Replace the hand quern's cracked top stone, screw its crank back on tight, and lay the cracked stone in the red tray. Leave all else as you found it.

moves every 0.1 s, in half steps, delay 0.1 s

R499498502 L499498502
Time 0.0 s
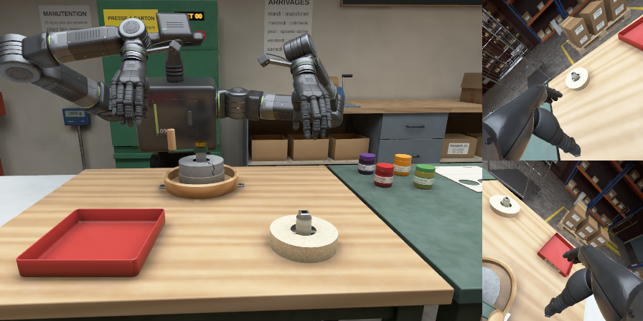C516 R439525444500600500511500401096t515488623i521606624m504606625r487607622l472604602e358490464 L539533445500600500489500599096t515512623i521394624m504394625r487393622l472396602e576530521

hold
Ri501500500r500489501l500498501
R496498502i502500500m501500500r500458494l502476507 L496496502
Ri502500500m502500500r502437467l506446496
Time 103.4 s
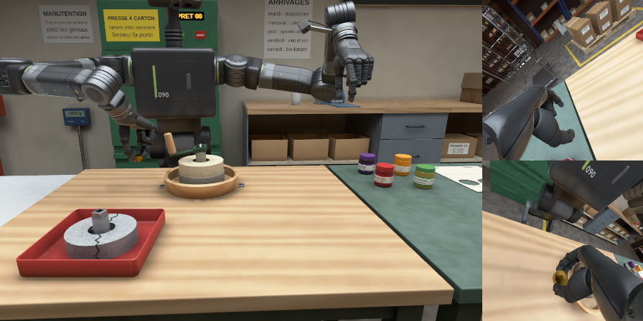C516 R427551465500600500540500591023t515526624i524563626m506565625r490541558l479540552e349499468 L565512449500600500489500599033t515487624i515420625m506457574r490459566l479461560e576508536

R526392505500478500500e548450481
R543402507500476500500t503517496r500501499l500501499e568450477
R561414509500474500500e586456475
R583444512500474500500e605466476
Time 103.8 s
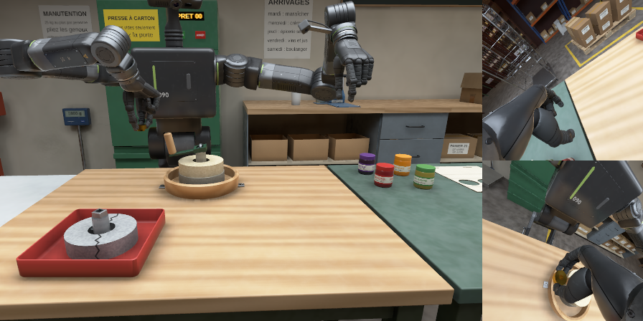C516 R431533466500600500528500596023t515526624i524563626m506565625r490542557l479540552e358489464 L565512449500600500489500599033t515487624i515420625m506457574r490459566l479461560e576508536

R597474513500476500500e614480479
R603504515500478500500e618498484
R603524515500480500500e618508492
R597540513500480500500
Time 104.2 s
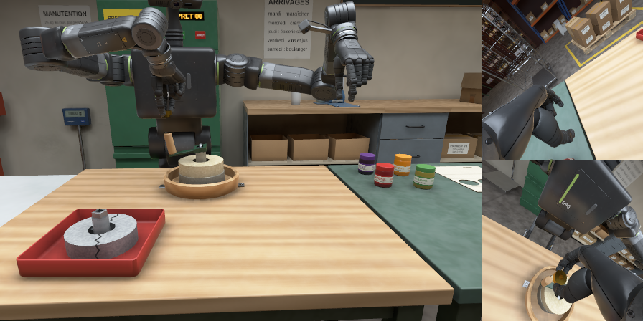C516 R452524468500600500509500600023t515526624i524563626m506565625r490542556l478541551e380485460 L566513449500600500489500599033t515487624i515420625m506457574r490459566l479461560e576508536

R587550514498480499500
R564560511498482499500 L496498502
R539558506499486497500
R515548503499492497500e529522503
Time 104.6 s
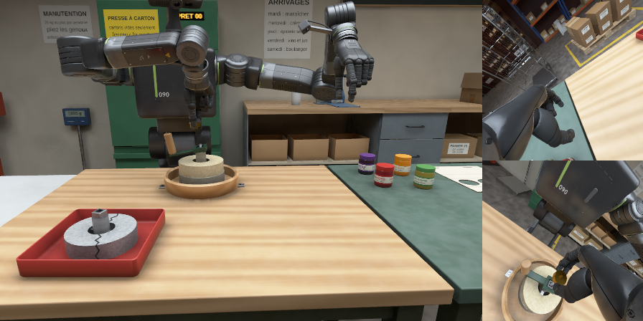C516 R470534471499600500495500600023t515526624i524563626m506565625r490542556l478541551e400490461 L566513449500600500489500599033t515487624i515420625m506457574r490459566l479461560e576508536

R502536501498496499500
R497518501
R498506503
R498498503
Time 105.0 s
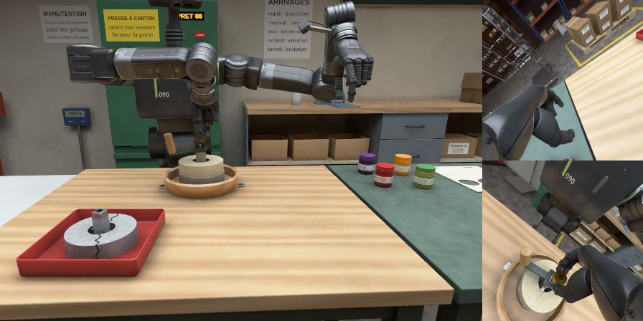C516 R472542471500600500491500600023t515526624i524563626m506565625r490542556l478541551e403494461 L565512449500600500489500599033t515487624i515420625m506457574r490459566l479461560e576508536

hold
hold
R496498502
R495498504
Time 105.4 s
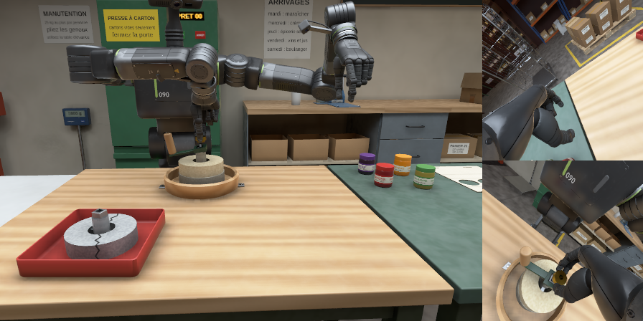C516 R472542471500600500491500600023t515526624i524563626m506565625r490542556l478541551e403494461 L565513449500600500489500599033t515487624i515420625m506457574r490459566l479461560e576508536

R495502504
R498504503
R499506502
R499506502
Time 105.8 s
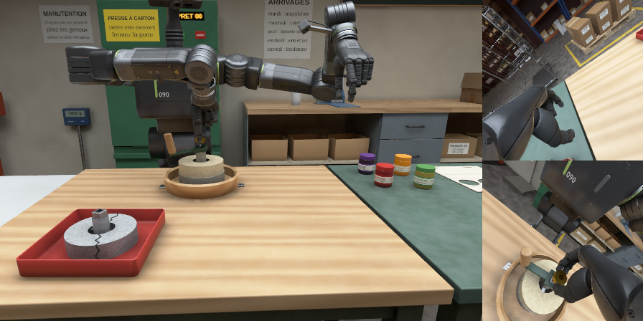C516 R471543471500600500491500600023t515526624i524563626m506565625r490542556l478541551e403494461 L565512449500600500489500599033t515487624i515420625m506457574r490459566l479461560e576508536

R496506502
R496506502
hold
R499500502
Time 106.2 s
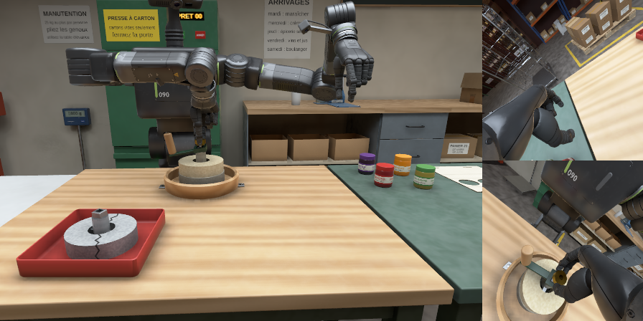C516 R471545471500600500491500600023t515526625i524563626m506565625r490542556l478541551e403495461 L565513449500600500489500599033t515487624i515420625m506457574r490459566l479461560e576508536

hold
hold
R499498502500524500500t502520495i498489497m500492497r499501499l500501500
R499500502500550500500t502520494i498489496m500491497e457498493
R498500503501580498500
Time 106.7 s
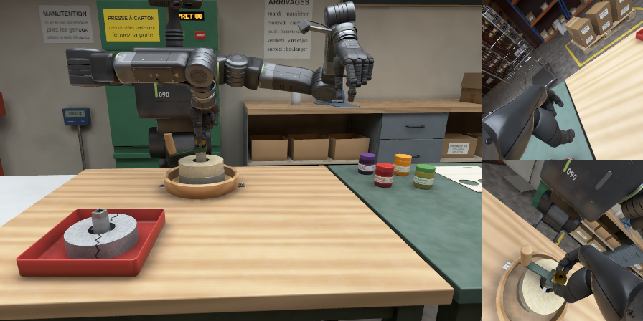C516 R472545471499600500496500600023t516526625i524563626m507565625r490543556l478541551e402495461 L565512449500600500489500599033t515487624i515420625m506457574r490459566l479461560e576508536

R499498502498600499500e407490492
R499498502498612499500
R499498502501612498500e411462504
R500498500501608498500
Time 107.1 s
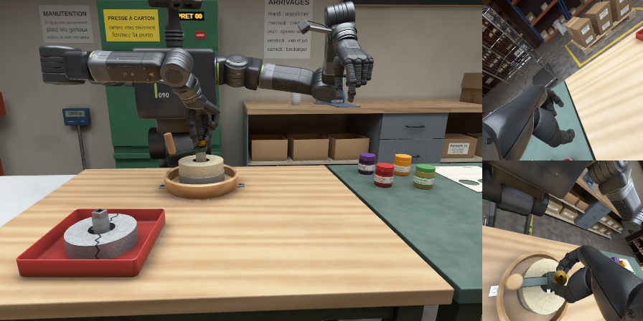C516 R472545471499600499556501583023t515526624i524562625m507564625r489543556l478542551e385494459 L565513449500600500489500599033t515487624i515420625m506457574r490459566l479461560e576509536

R500498500499600497500e451418516
R500498500499586497500
R500498500501574498500t504521494e496400524
R500498500500566500500
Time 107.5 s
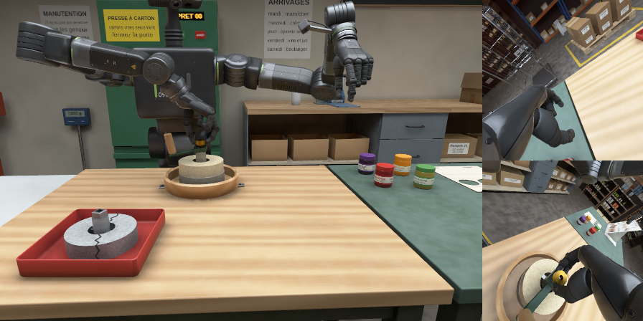C516 R472545471500600500596500528023t515526624i524562625m507564625r489543556l478542551e374479462 L565512449500600500489500599033t515487624i515420625m506457574r490459566l479461560e576508536

R499498502500560500500
R497498501500558500500e526448519
R497500501500560500500e508500498
R497500501500562500500e502540482
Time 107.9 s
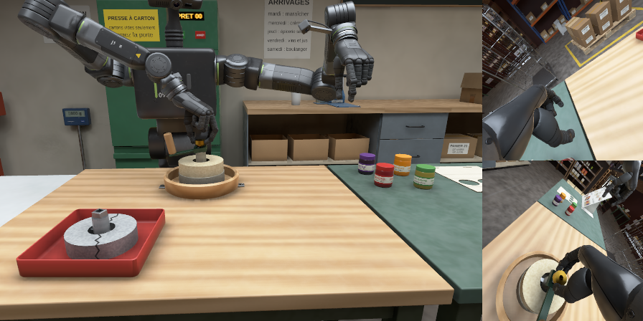C516 R472545471500600500600500490022t515526624i524562625m507564625r489543556l478542551e378462467 L566512449500600500489500599033t515487624i515420625m506457574r490459566l479461560e576508536

R497500501500564500500e507560476
R497498501500582500500e533552479
R498498499500602500500
R498498499500614500500
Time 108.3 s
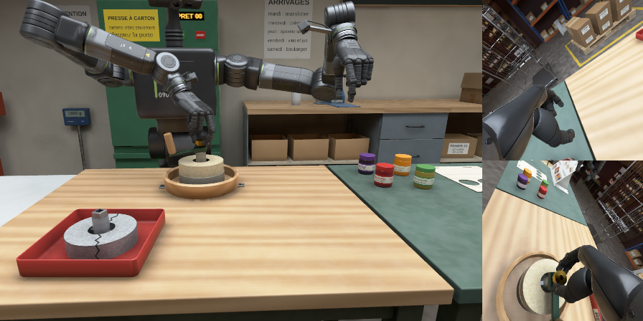C516 R472545471500600500582500443022t516526624i524563625m507564625r489543556l478542551e379471463 L565513449500600500489500599033t515487624i515420625m506457574r490459566l479461560e576508536

R498498499500616500500e612494509
R498498499499616502500e610514508
R497498501499616502500e600564501
R496500499499616502500
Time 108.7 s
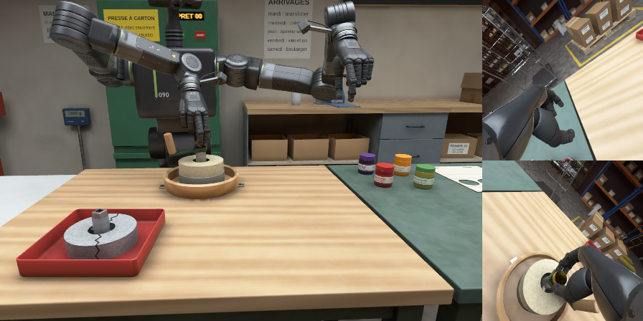C516 R472545470501600501528500404022t516526624i524562625m507564625r489543556l478542551e398472464 L565512449500600500489500599033t515487624i515420625m506457574r490459566l479461560e576508536

R496500499502612501500
R496498502501596503500e566522517
R496498502501574503500
R496498502502544501500
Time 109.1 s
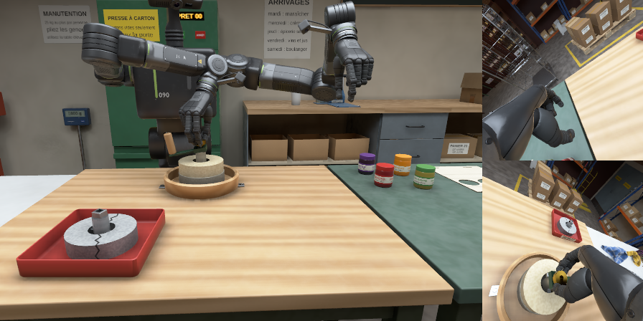C516 R472545470501600500447500415022t515526624i524562625m507564625r489543556l478542551e413482465 L565512449500600500489500599033t515487624i515420625m506457574r490459566l479461560e576508536

hold
hold
hold
Rt502511498i499495499m499495498
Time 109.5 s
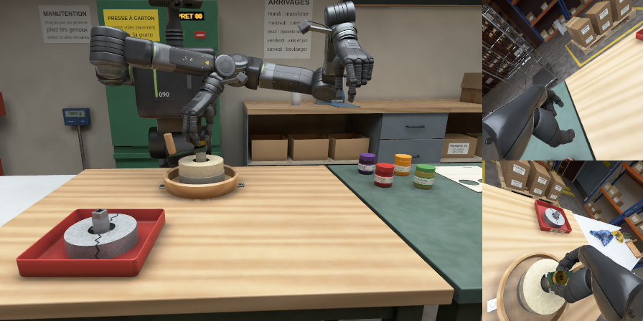C516 R472545470500600500432500427022t515526624i524562625m507564625r489543556l478542551e416484466 L565513449500600500489500599033t515487624i515420625m506457574r490459566l479461560e576508536

R498498503500496500500t499500500i500499500m500499500
R498500503500474500500t500499500i500501500m500501500
R497500501500448500500t500499500i500501500m500502500
R497498501500418500500t500498500i500502500m500502500
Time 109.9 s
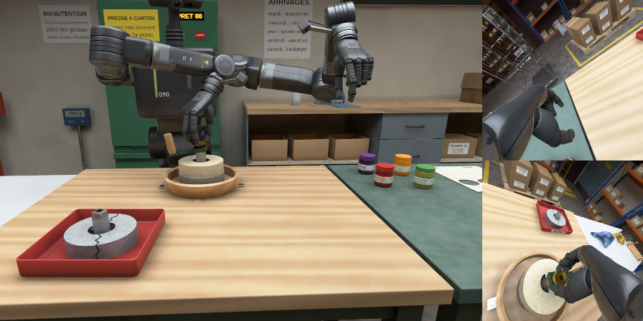C516 R472545470500600500437500422025t515524625i524564626m507565626r489543556l478542551e415483466 L565513449500600500489500599033t515487624i515420625m506457574r490459566l479461560e576508536

R496498502500394500500t499498500i500502500m500503500e431492481
R496498502500382500500t499493499i500510499m500508499r500498504l500498503
R496498502500382500500t499495499i499509499r500499504l500499503
R497496501498382499500t500498500m500504500r500498507l501498506
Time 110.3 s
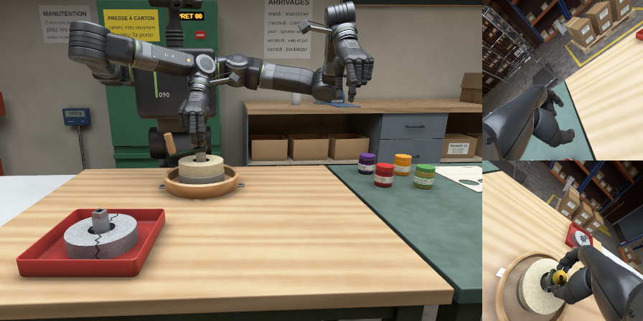C516 R472545470500600501499501400033t515521625i524568626m507570625r490542557l478541551e402481462 L565513449500600500489500599033t515487624i515420625m506457574r490459566l479461560e576508536

R498498503501382498500t500501500i500502500l501500504
R499498502501386498500t500502500r500500503l500500503e397514499
R497496501501392498500r500500502l500500502
R497496501501404498500r500500502
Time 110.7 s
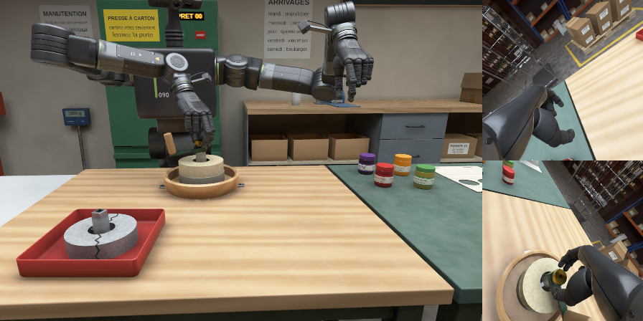C516 R472545471499600500572501430040t515519624i524575625m507574625r490541563l478540557e380483460 L565512449500600500489500599033t515487624i515420625m506457574r490459566l479461560e576508536

R498498499501412498500e456506505
R500498500502418497500r500500502l501500501
R500498500502422497500
R500496500501422498500l501499501
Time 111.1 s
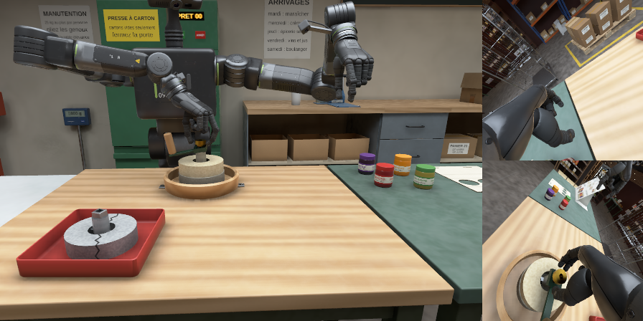C516 R471545471499600500599501486040t515519624i524575625m507574625r490541565l478540559e371484461 L565513449500600500489500599033t515487624i515420625m506457574r490459566l479461560e576509536

R498498499501422498500
R497498501500416500500
R498498503500404500500
R498498503500392500500
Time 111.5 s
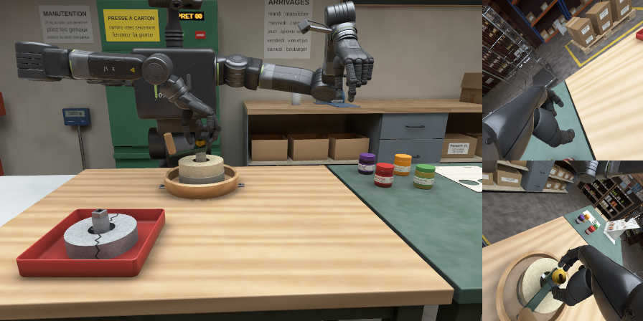C516 R472545470500600500592500539040t515519624i524575625m507574625r490540566l479539560e373493460 L565512449500600500489500599033t515487624i515420625m506457574r490459566l479461560e576509536

R499498502500386500500
R499498502500380500500e610516503
R499498502500378500500e616496509
R498498503500380500500e614470515
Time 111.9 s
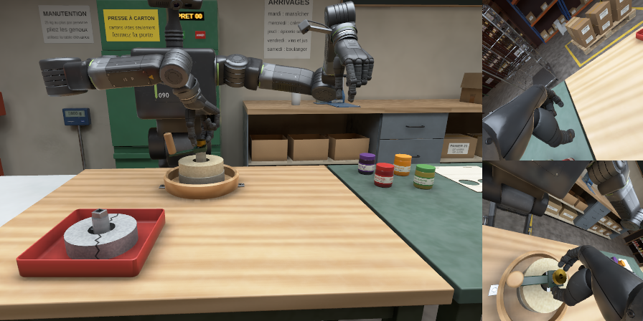C516 R472545470500600500539500592040t515519624i524575625m507574625r490540566l479539560e390501459 L565513449500600500489500599033t515487624i515420625m506457574r490459566l479461560e576508536

R498498503497380501500e610464522
R497496501497390501500
R497498501497410501500e571476523
R496500499497436501500
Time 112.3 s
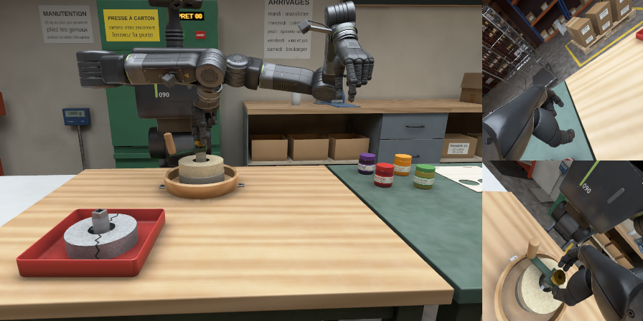C516 R472545471501600501460499592040t515519624i524575625m507574625r490540566l479539560e410496463 L566512449500600500489500599033t515487624i515420625m506457574r490459566l479461560e576508536

R496498499496468502500
hold
R497498501499498502500
hold
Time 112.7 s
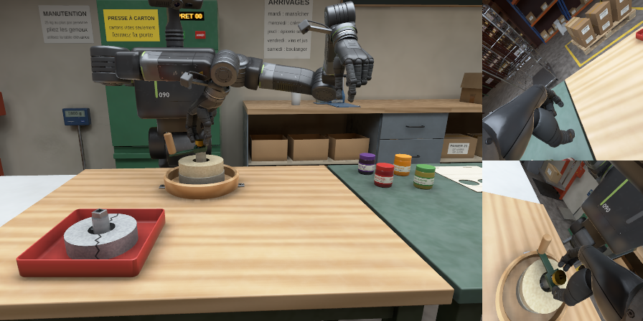C516 R472545471500600500436500577040t515519624i524575625m507574625r490540566l479539560e416494465 L565512449500600500489500599033t515487624i515420625m506457574r490459566l479461560e576508536

hold
Rt500502500i500499500m500497500
Rt500504500i500496500m500495500
Rt500504500m500495500
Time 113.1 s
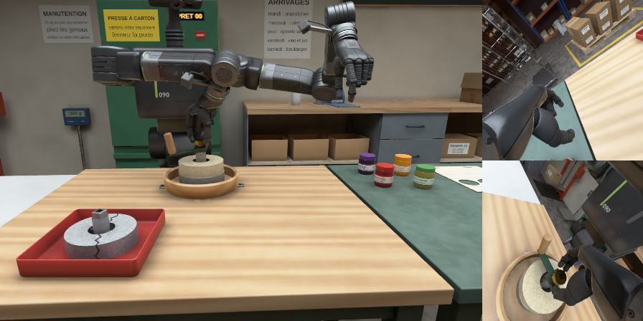C516 R472545471500600500435499576038t515520624i524574625m507572625r490540566l479539560e416494465 L565512449500600500489500599033t515487624i515420625m506457574r490459566l479461560e576508536

Rt500504500i500496500m500495500
Rt500503500i500496500m500495500
Rt500503500i500496500m500495500
Rt500503500i500496500m500500499
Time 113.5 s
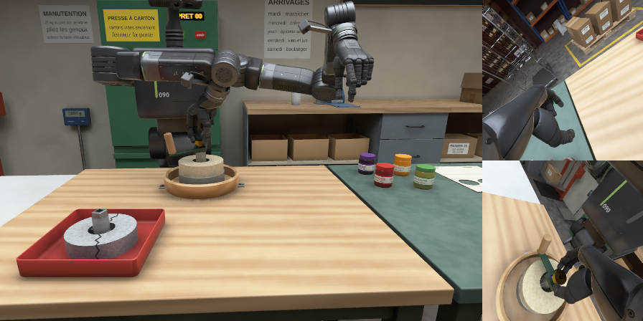C516 R472545471500600500435499576028t515525624i524568625m507567626r490540566l479539560e416494465 L565512449500600500489500599033t515487624i515420625m506457574r490459566l479461560e576508536

Rt500499500i500496500
Ri500496500
R499498502498504499500t500504500i499500500m499497500r500500499
R499498502498524499500t501510498i499497499m499494499r500500497l500500498e491496496
R499498502500552500500
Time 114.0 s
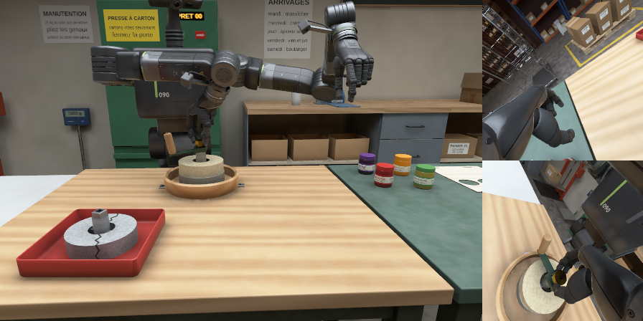C516 R472545471500600500436500577027t515525624i524566625m507567625r490540566l479539560e416494465 L565512449500600500489500599033t515487624i515420625m506457574r490459566l479461560e576508536

R497498501500584500500t500510498i499495499m500494498r500500497l501500497
R497498501501606498500t500511497i499494498m500493497r500500497e417508477
R496498502501616498500t500513496i499493498m500492497r500500497l501501497
R499498502500620500500t501515496i499492498m500491497r500500497e391496483
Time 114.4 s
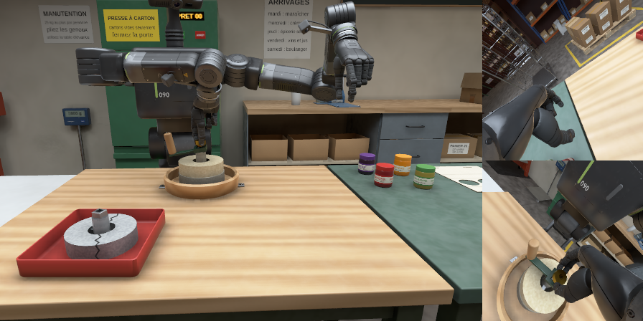C516 R472545471500600500482500598024t515527624i524566625m506567625r490540563l479539556e405495461 L565513449500600500489500599033t515487624i515420625m506457574r490459566l479461560e576508536

R499498502500620500500t502517495m500490496r500500497l500500498
R499498502498620499500t502518495i498492498r500501497l500500498e391476498
R497498501499618497500l500500498
R499498502499614497500r500501498l500501498e422428513
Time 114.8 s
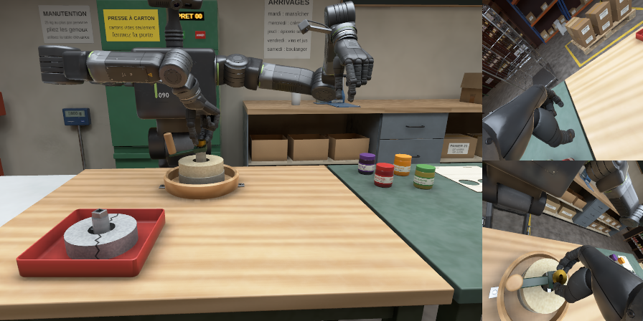C516 R472545471499600500560501580023t515527624i524565625m507566625r490540559l479540553e384493459 L565512449500600500489500599033t515487624i515420625m506457574r490459566l479461560e576509536

R499498502499596497500e455406518
R498498499498580499500
R498498499498570499500r500501499l500501499
R498498499500564500500
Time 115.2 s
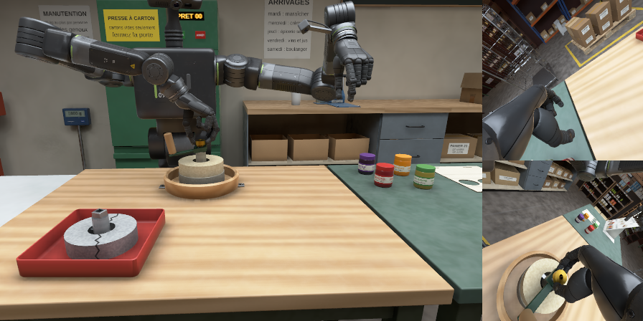C516 R472545471499600500597501524023t515527624i523565625m507566625r490541557l478541552e374477462 L565512449500600500489500599033t515487624i515420625m506457574r490459566l479461560e576509536

R497498501501560498500
R497498501501558498500e521456516
R497498501500558500500e507502497
R497498501500562500500e505544482
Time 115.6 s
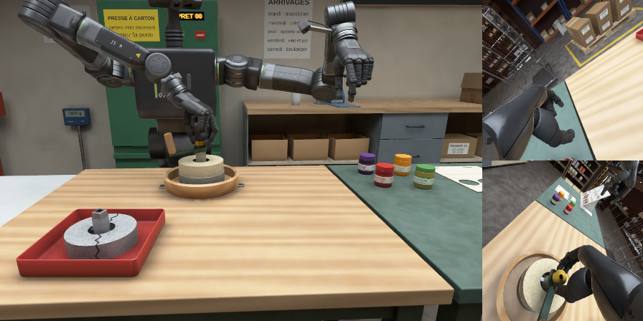C516 R472545471500600500599500483023t515528624i523565625m507566625r490542556l478541551e377462467 L566512450500600500489500599033t515487624i515420625m506457574r490459566l479461560e576508536

R497498501500580500500e517558475
R497498501500602500500
R497498501498616499500
R497498501497620501500e614494506
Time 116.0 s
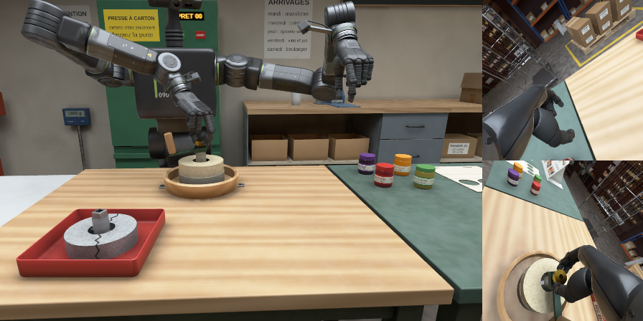C516 R472545471500600501576501435023t515528624i523565625m507566625r490542556l478541551e381471463 L565513449500600500489500599033t515487624i515420625m506457574r490459566l479461560e576508536

R498498499499620502500
R498498499500620500500e606546503
R497498501500620500500e595574501
R497498501500616500500
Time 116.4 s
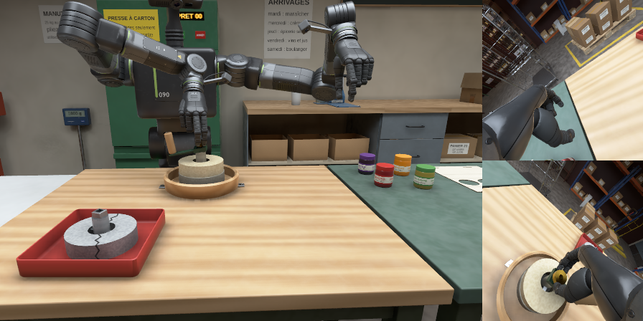C516 R472545471501600500503500400023t515527624i523565625m507566625r490542556l478541551e402473464 L566512450500600500489500599033t515487624i515420625m506457574r490459566l479461560e576508536

R497498501501602503500
R496498502501578503500t501516495i499493498m499491497r499501499e554516516
R496498502499548502500t502518495i499492498m499490497
Rt501515496i499494498m499491497
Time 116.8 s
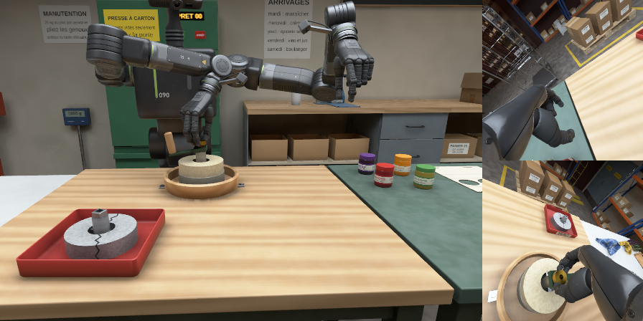C516 R472545471500600500438500421023t515528624i523565625m507566625r490542556l478541551e415483466 L566513449500600500489500599033t515487624i515420625m506457574r490459566l479461560e576508536

hold
hold
Rt501508498i500496499m500495498
R496498502501494498500t500501500i500499500m500499500
R496498502501474498500t500499500i500501500m500501500e493486500
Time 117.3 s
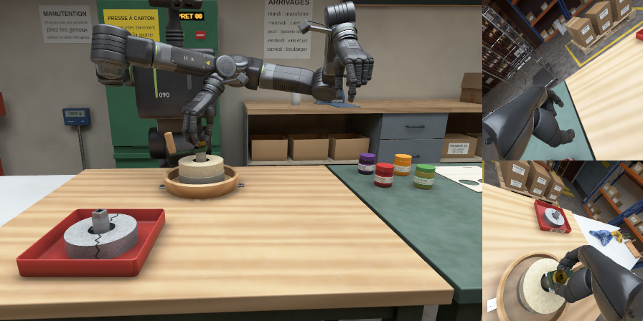C516 R472545471500600500432499427023t515527624i524565625m506566625r489543556l478541551e416483466 L565513449500600500489500599033t515487624i515420625m506457574r490459566l479461560e576508536

R496498502500448500500t500499500i500502500m500502500
R496498502500418500500t499498500i500502500m500502500e454490486
R499498502500396500500t499498500i500503500m500503500e430514475
R497498501500384500500t499494500i500506500m500506500r500499502l500499501
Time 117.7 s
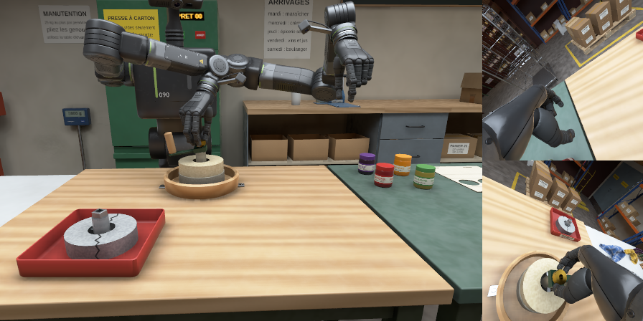C516 R472545471500600500459500409028t515524624i524567625m506568625r489543556l478541551e411480465 L566513449500600500489500599033t515487624i515420625m506457574r490459566l479461560e576508536

R497500501500380500500t500495500r500498506l501498505e394522476
R497496501501380498500i500504500r500500505l501499504
R499498502501380498500r500499503l501498503
R499496502499384497500r500500502l500499504
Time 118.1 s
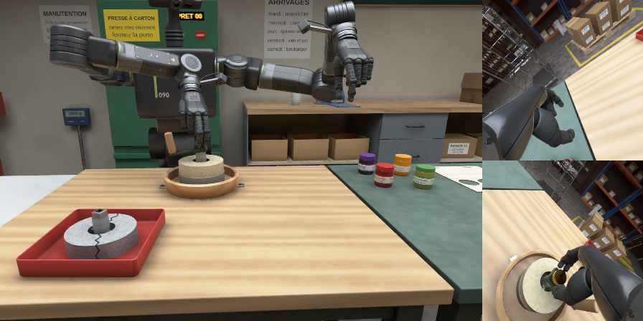C516 R472545471499600501538501408039t515519624i524573625m506574625r490541561l478540555e391484460 L565512449500600500489500599033t515487624i515420625m506457574r490459566l479461560e576508536

R499498502499390497500r500500502e415506506
R497498501501400498500r500500502l500501503
R498496499501410498500r500500502l501500502
R500496500502418497500r500500502l501500501
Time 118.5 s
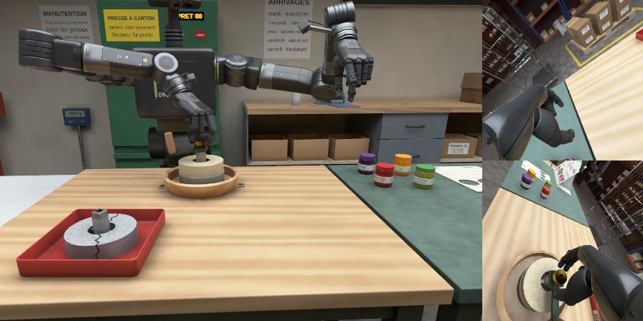C516 R471545471498600499592501460040t515519624i524574625m506574625r490541563l478539558e373485461 L565512449500600500489500599033t515487624i515420625m506457574r490459566l479461560e576508536

R500496500502420497500t500501500r500500502
R498498499501420498500r500499501e506550494
R498498499501418498500r500499501
R497500501500410500500
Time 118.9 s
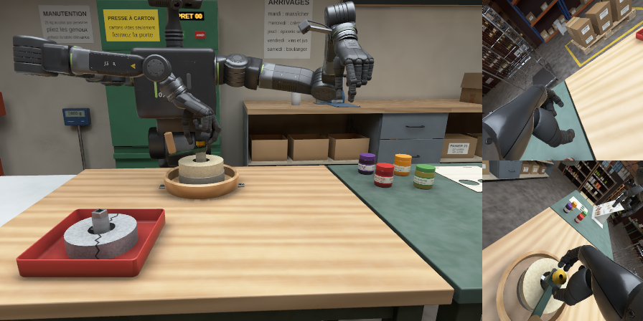C516 R472545471499600500599501515039t515520624i524574625m506574625r490541565l479539560e371490461 L566513449500600500489500599033t515487624i515420625m506457574r490459566l479461560e576508536

R499498502500400500500
R498498503500390500500
R499498504500384500500e599520498
R499498502500380500500
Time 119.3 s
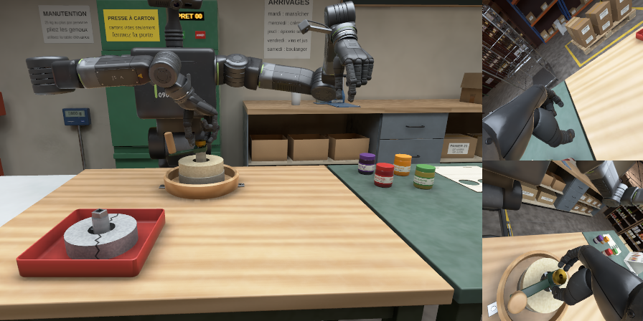C516 R472545471499600500568500573039t515520624i524574625m506574625r490540566l479539559e381501459 L565512449500600500489500599033t515487624i515420625m506457574r490459566l479461560e576508536

R499498502500380500500e615486511
R499498502500380500500e610466518
R496498502497380501500e607450523
R497498501497396501500e589452525
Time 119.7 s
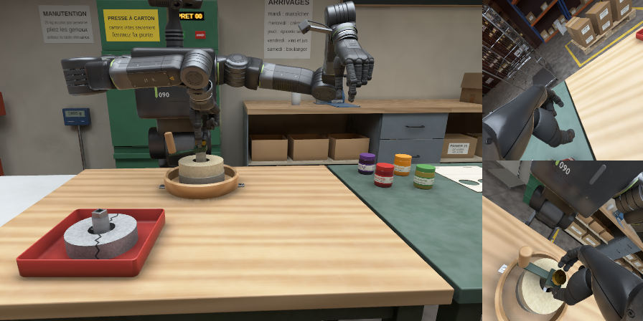C516 R472545471501600501502499600039t515520624i524574625m506574625r490540566l479539559e403499461 L566513449500600500489500599033t515487624i515420625m506457574r490459566l479461560e576508536

R497498501497416501500
R496498499497446501500
hold
R497498501499494502500
